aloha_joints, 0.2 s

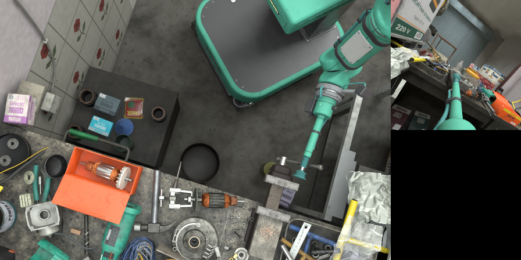R joints -79 27 47 105 73 -108 -11, 358 532 89, 76 65 0, 46 -54 71, 40. Torso joints 525. Camera 578 416 1007, -6 -11 -99, -88 47 0
[-1.374, 0.469, 0.817, 1.835, 1.271, -1.890, -0.193, 1.00, 0.525]

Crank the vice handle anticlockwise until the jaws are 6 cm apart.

[-1.399, 0.486, 0.813, 1.820, 1.293, -1.887, -0.196, 1.00, 0.525]
